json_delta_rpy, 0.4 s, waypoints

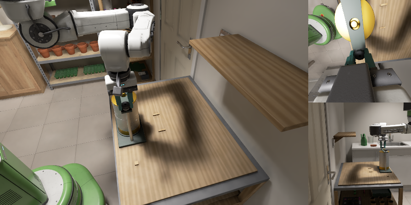R 427 -328 248, 0 0 -100, 89 -46 0, 30. Base. Camera 203 -724 658, 50 54 -67, 72 -69 -2

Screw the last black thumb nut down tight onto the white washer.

{"arm": {"position": {"x": -0.5, "y": -0.4, "z": 0.3}, "rotation": {"roll": 0.0, "pitch": 0.0, "yaw": -1.2}, "grip": 0.47}, "base": {"forward": 0.0, "left": 0.1, "turn_left": 0.0}}
